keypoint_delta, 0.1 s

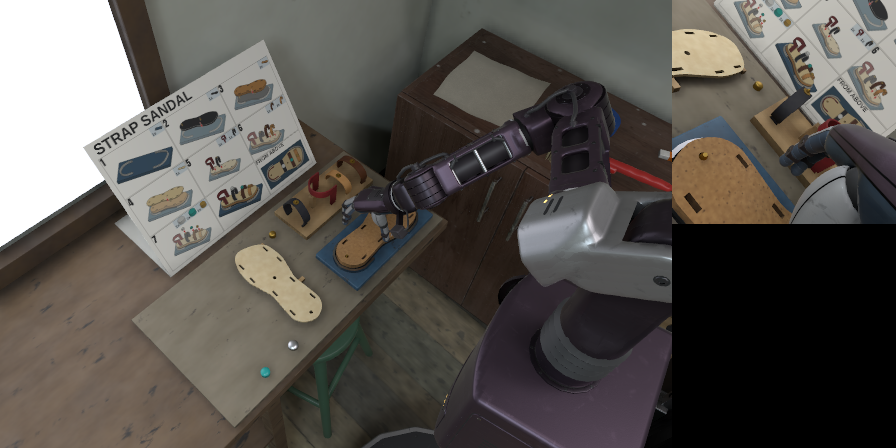R 88 891 632, 1 100 0, -86 1 51, 76, tips 13 -5 105, 20 83 105, 6 84 105, -8 34 55, -18 33 50. Base. Camera 960, 3 81 58, 100 -3 0

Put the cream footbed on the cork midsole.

R478496488501501515495501482t500500500i500500500m500500500l500500500 B500500500
